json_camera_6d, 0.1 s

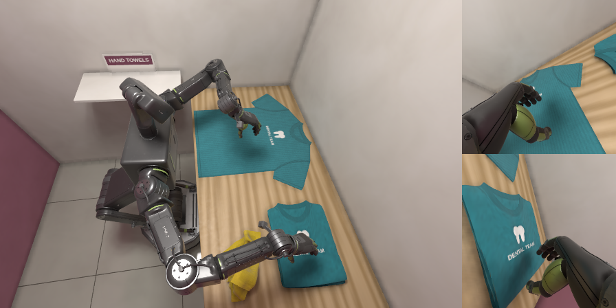R 262 383 829, 19 82 54, 81 -44 38, 59, tips 15 10 124, 21 84 125, 4 84 125, -12 85 122, -27 87 109. L 83 -94 1026, -4 60 80, -95 23 -22, 59, tips 15 -10 124, 21 -84 126, 4 -84 125, -12 -85 122, -27 -87 109. Base. Camera 1020, 7 -56 -82
{"right": {"position": [0.262, 0.383, 0.829], "rotation": [-0.548, -0.368, 0.751, 0.814, -0.442, 0.378], "gripper": 0.059, "thumb": [0.015, 0.010, 0.124], "index": [0.021, 0.084, 0.125], "middle": [0.004, 0.084, 0.125], "ring": [-0.012, 0.085, 0.122], "little": [-0.027, 0.087, 0.109]}, "left": {"position": [0.083, -0.094, 1.026], "rotation": [0.314, 0.764, -0.564, -0.949, 0.228, -0.219], "gripper": 0.059, "thumb": [0.015, -0.010, 0.124], "index": [0.021, -0.084, 0.126], "middle": [0.004, -0.084, 0.125], "ring": [-0.012, -0.085, 0.122], "little": [-0.027, -0.087, 0.109]}, "base": [0.000, 0.000, 0.000]}

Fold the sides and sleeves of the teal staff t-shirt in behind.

{"right": {"position": [0.262, 0.384, 0.829], "rotation": [-0.548, -0.368, 0.751, 0.814, -0.442, 0.378], "gripper": 0.060, "thumb": [0.015, 0.009, 0.124], "index": [0.021, 0.084, 0.125], "middle": [0.004, 0.085, 0.125], "ring": [-0.012, 0.085, 0.122], "little": [-0.027, 0.087, 0.109]}, "left": {"position": [0.060, -0.065, 1.027], "rotation": [0.356, 0.747, -0.562, -0.934, 0.262, -0.243], "gripper": 0.060, "thumb": [0.015, -0.009, 0.124], "index": [0.021, -0.084, 0.126], "middle": [0.004, -0.084, 0.125], "ring": [-0.012, -0.085, 0.122], "little": [-0.027, -0.087, 0.109]}, "base": [0.000, 0.000, 0.000]}
